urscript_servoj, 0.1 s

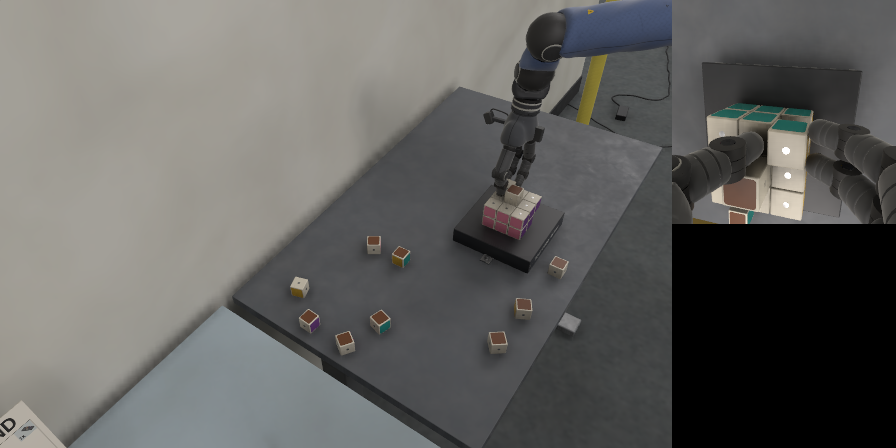R joints 120 48 -125 98 -69 27 -143, 780 -347 121, -5 20 -98, 20 -96 -20, 35, tips 0 -28 176, 15 29 178, -15 29 178. Torso joints 575. Base. Camera 199 557 1013, 59 -41 -70, -64 -77 -8
servoj([2.0944, 0.8409, -2.1761, 1.7091, -1.2058, 0.4752, -2.5003])
rq_move(197)
set_thumb([0.000, -0.028, 0.176])
set_index([0.015, 0.029, 0.178])
set_middle([-0.015, 0.029, 0.178])
set_torso([0.575])
set_base([0.000, 0.000, 0.0000])

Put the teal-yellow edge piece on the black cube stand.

servoj([2.0702, 0.8758, -2.1597, 1.6855, -1.1762, 0.5318, -2.5225])
rq_move(198)
set_index([0.015, 0.028, 0.178])
set_middle([-0.015, 0.028, 0.178])
set_base([0.000, 0.000, -0.0005])
